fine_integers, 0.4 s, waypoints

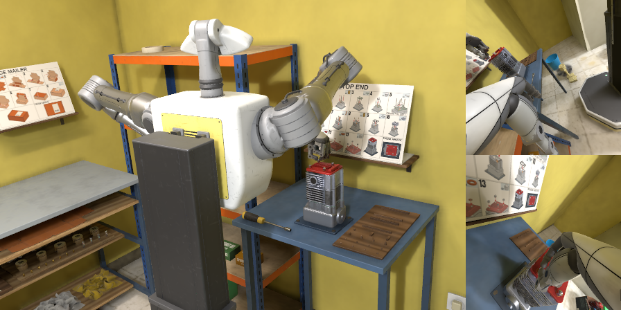R 615 -8 244, 0 1 -100, 24 -97 -1, 0, tips 18 41 123, 20 60 124, 7 47 74, -11 44 66. L 311 360 117, 0 0 -100, -30 95 0, 74, tips 9 10 133, 16 -112 134, 6 -47 81, -11 -43 72. Base. Camera -827 -788 817, 73 61 -31, 62 -78 -8
61475,-847,24365,-31097,-3738,-48,0,1802,4091,12272,1976,6012,12374,700,4697,7445,-1051,4387,6600,31110,36009,11669,-4778,31034,64,7363,874,1018,13296,1638,-11249,13418,621,-4682,8074,-1072,-4337,7189,0,0,0

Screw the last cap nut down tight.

61657,-807,24141,-29947,9345,-82,1,1903,5334,11709,2075,5110,11965,702,4752,6955,-1053,4542,6231,31129,35992,11644,-4782,31034,54,7391,877,1037,13326,1661,-11262,13416,619,-4681,8065,-1070,-4338,7180,-2,3,3
